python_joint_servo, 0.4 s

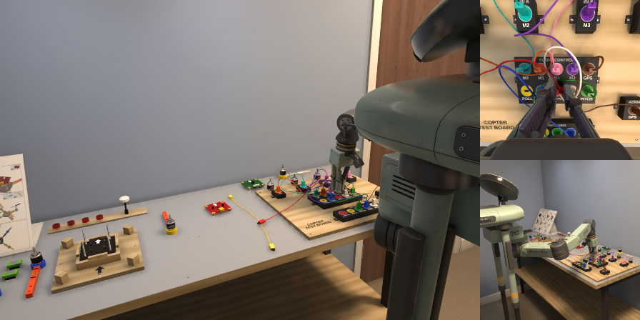R joints 78 96 -77 104 -85 92 -152, 702 -209 68, 16 0 -99, -1 -100 0, 12. Torso joints 592. Base. Camera -170 516 539, 88 -35 -31, -39 -92 -5
arm.servo_j([1.363, 1.682, -1.348, 1.817, -1.478, 1.612, -2.657])
arm.gripper.move(0.012)
torso.move(0.592)
base.move(0.000, 0.000, 0.000)

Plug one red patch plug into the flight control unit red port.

arm.servo_j([1.311, 1.706, -1.358, 1.754, -1.446, 1.654, -2.663])
arm.gripper.move(0.007)
